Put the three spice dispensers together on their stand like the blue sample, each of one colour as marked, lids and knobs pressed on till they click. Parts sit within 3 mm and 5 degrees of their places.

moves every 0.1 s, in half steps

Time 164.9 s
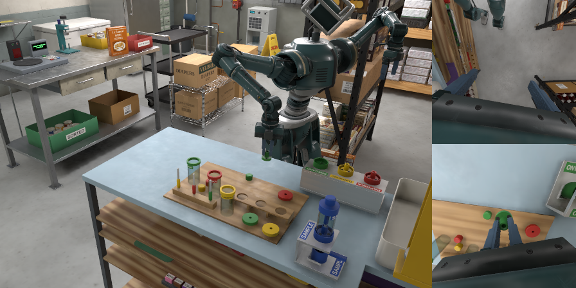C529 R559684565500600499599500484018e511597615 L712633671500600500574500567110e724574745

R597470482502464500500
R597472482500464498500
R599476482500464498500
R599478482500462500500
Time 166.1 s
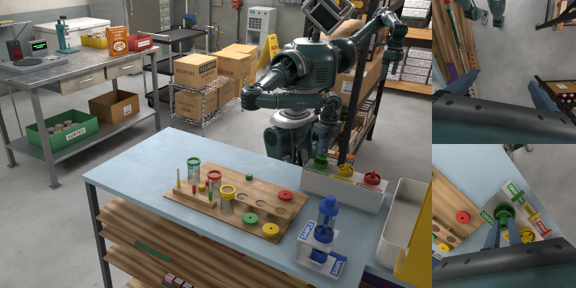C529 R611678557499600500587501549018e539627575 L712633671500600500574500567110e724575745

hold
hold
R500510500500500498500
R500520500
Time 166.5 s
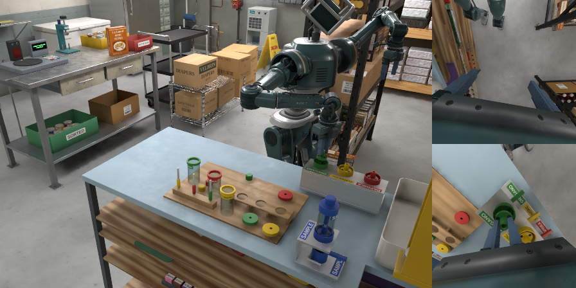C529 R611679557500600500587500548018e538626575 L712633671500600500574500567110e724574745

R500524500
R502522498500500498500
R502520500
R500518500
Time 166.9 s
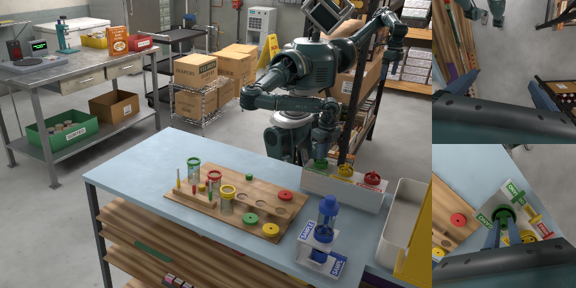C529 R611683557501600500587499549018e538627575 L712633671500600500574500567110e724574745

R500518500
R500520500
hold
R500504500
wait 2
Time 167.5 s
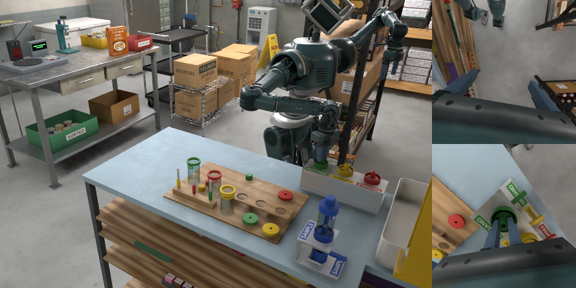C529 R611686557501600499587499548018e538628575 L712633671500600500574500567110e724574745

R500504500500500500512
hold
hold
hold
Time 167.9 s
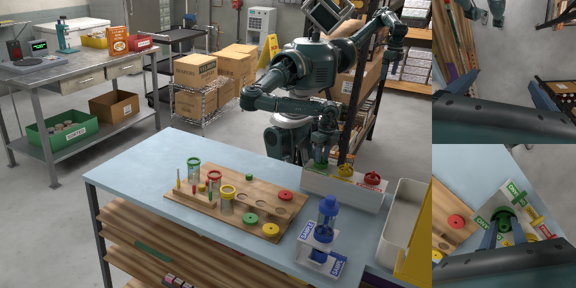C529 R611687556501600499587499548030e538628575 L712633671500600500574500567110e724574745

R500488500
R500468500
R500454500
R500450500
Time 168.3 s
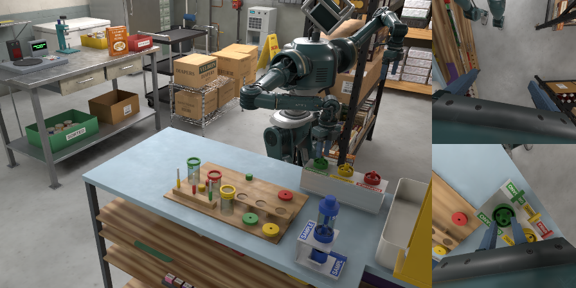C529 R611681557501600499587499548030e538627575 L712633671500600500574500567110e724574745

R500462500
R500482500
R500496500
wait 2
B500498501
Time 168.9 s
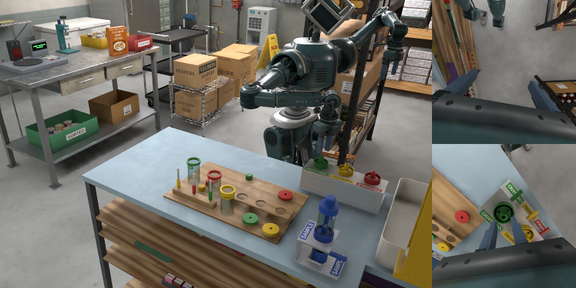C529 R611676557501600500587499548030e538626575 L712633671500600500574500567110e724574745

B502491505
B505483509
B506480511
B505482510
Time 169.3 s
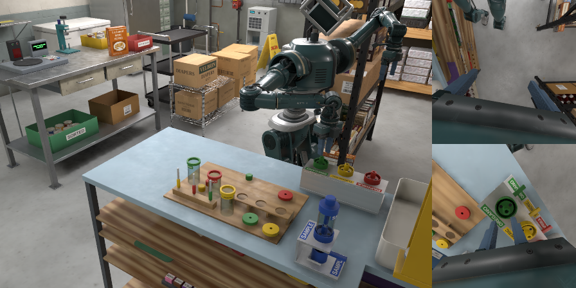C529 R611676551501600500586499550030e537626568 L709633668500600500573500568110e720574742

B503489506
hold
hold
hold
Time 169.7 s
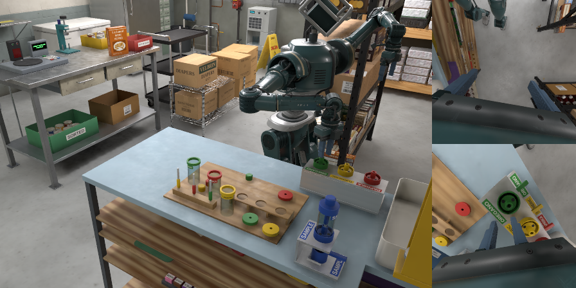C529 R610676549501600500586499551030e537626565 L708633666500600500572500569110e717574741

hold
hold
R471488492500500500497
R443476483500502500500
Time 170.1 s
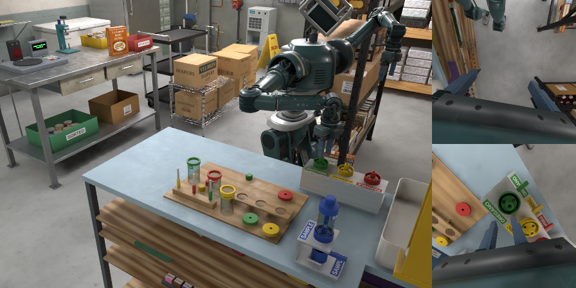C529 R608675548501600500586499551029e535625566 L708633666500600500572500569110e717574741

R417478479500504500500
R402486474
R396492470500502500500
R396494470500504502500
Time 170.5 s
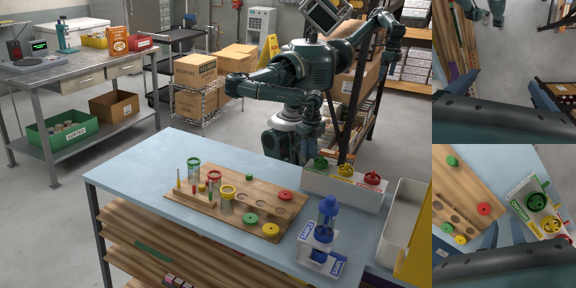C529 R589672543502600499587499550027e522614578 L708633666500600500572500569110e717574741

R394494472500504502500
R396494472500504500500
R396494470500504500500e471472552
R396496470e479480543
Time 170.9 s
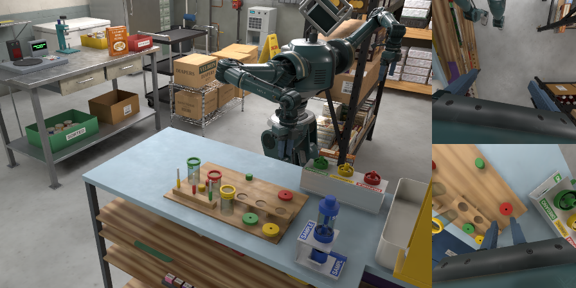C529 R566670536501600499588499547027e514605590 L708633666500600500572500569110e717574741

R396502470500504502500e482484537
R394504470500504502500
R396506470
R396510472500504500500
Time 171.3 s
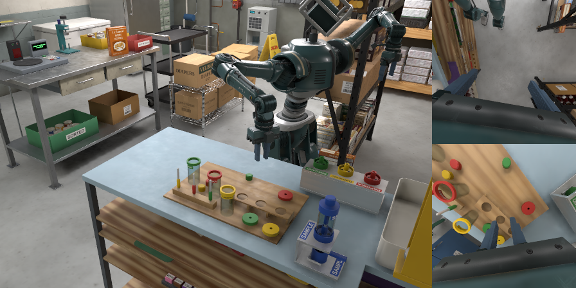C529 R546671531501600499589500545027e511602597 L708633666500600500572500569110e717574741

R396512472
R396512470500504502500
R398512470
R398512470500502502500
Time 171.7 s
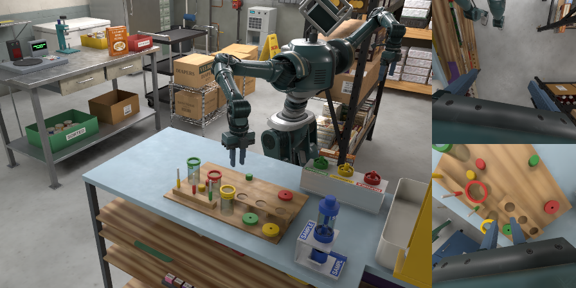C529 R520673524501600499591500543027e511603597 L708633666500600500572500569110e717574741

R398512470498504500500
R404514472498504500500
R431528480
R461540488
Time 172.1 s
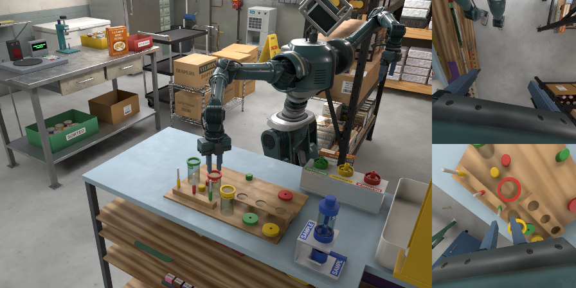C529 R501677519501600499591500541027e513607591 L708633666500600500572500569110e717574741

R484528493500500502500
R496510498
hold
hold
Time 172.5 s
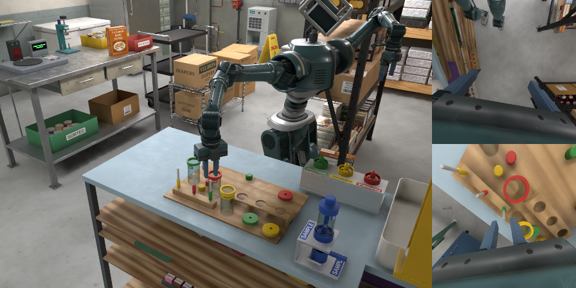C529 R499681518500600499591501541027e513608590 L708633666500600500572500569110e717574741

R500512500
R500526500
R502540500
R500550500
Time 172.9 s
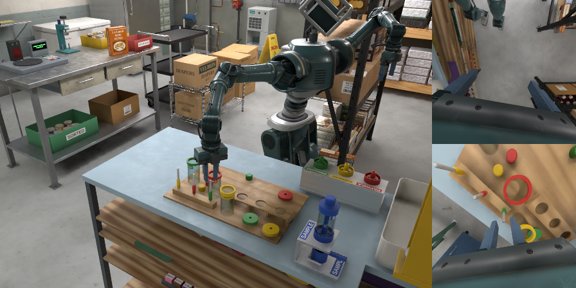C529 R499686518500600499591501541027e514609588 L708633666500600500572500569110e717574741

R500556500
R502556500
R502554500
R500552500
